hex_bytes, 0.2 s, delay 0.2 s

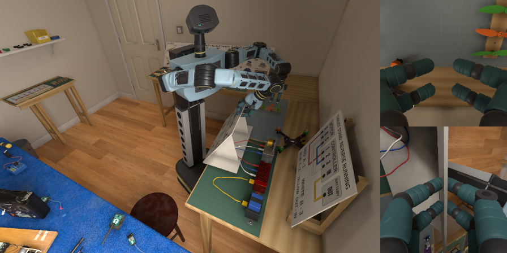R 226 548 786, -50 83 25, -74 -56 37, 0, tips 19 -6 130, 19 6 130, -19 6 130, -19 -6 130. L 515 645 1031, 1 100 0, 47 0 88, 19, tips 19 18 109, 19 -18 109, -19 -18 109, -19 18 109. Base. Camera 800, -5 62 78, 100 8 0

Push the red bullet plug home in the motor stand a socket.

7FC8007FD800800800FFF8008008008008008008008008008008008008028027FF800800800D34800800800800800800800800800800800800863897801
